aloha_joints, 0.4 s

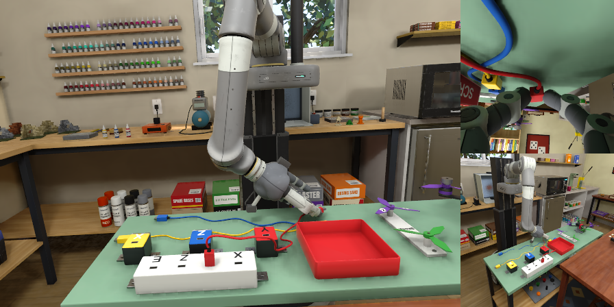R joints 20 75 -6 96 -94 -71 -66, 502 4 28, 2 78 -62, -100 0 -3, 14, tips 0 -20 176, 30 107 170, 0 17 178, -30 97 175. Torso joints 916. Base. Camera 1178 -262 354, -97 8 -23, 10 99 -6
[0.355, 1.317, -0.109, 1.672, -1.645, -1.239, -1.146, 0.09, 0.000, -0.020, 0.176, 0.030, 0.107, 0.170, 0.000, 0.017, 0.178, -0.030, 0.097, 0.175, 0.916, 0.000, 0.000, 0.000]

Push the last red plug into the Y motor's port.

[0.400, 1.353, -0.087, 1.678, -1.591, -1.228, -1.167, 0.00, 0.000, -0.018, 0.175, 0.030, 0.107, 0.169, 0.000, 0.014, 0.177, -0.030, 0.106, 0.170, 0.916, 0.000, 0.000, 0.000]
